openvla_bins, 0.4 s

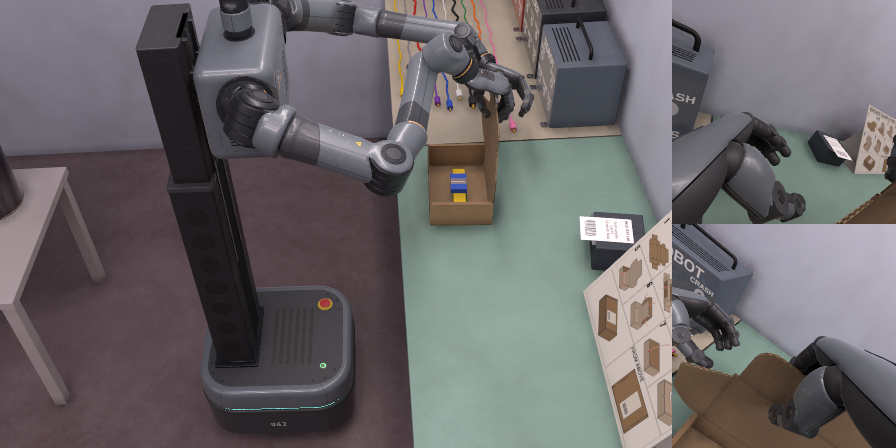R 379 -270 1899, 17 71 68, 98 -9 -15, 11, tips 17 31 123, 24 58 125, 6 58 125, -14 58 121. L 445 -299 2021, -4 93 -36, -100 -1 9, 47, tips 17 -15 124, 26 -79 125, 6 -79 125, -15 -78 121. Base. Camera 2181, -7 -72 -69

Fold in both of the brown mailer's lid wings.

128 128 128 128 128 128 1 128 132 128 127 124 128 128 124 128 128 124 128 113 127 129 128 127 127 125 128 128 128 128 128 128 128 128 128 128 128 128 128 128 128
